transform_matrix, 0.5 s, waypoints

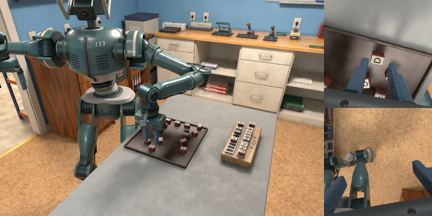R 271 -310 1076, 0 0 -100, 0 -100 0, 110. L 398 317 920, -1 1 -100, -34 -94 0, 32. Base. Camera 1123 431 1488, -86 -8 -50, -9 100 -1
right matrix: 1.000 0.000 0.000 0.271 0.000 -1.000 0.000 -0.310 0.000 0.000 -1.000 1.076; gripper: 0.110
left matrix: 0.941 -0.337 -0.013 0.398 -0.337 -0.942 0.008 0.317 -0.014 -0.003 -1.000 0.920; gripper: 0.032
base: 0.000 0.000 0.000

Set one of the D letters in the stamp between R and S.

left matrix: 0.942 -0.335 -0.013 0.398 -0.335 -0.942 0.007 0.318 -0.014 -0.002 -1.000 0.891
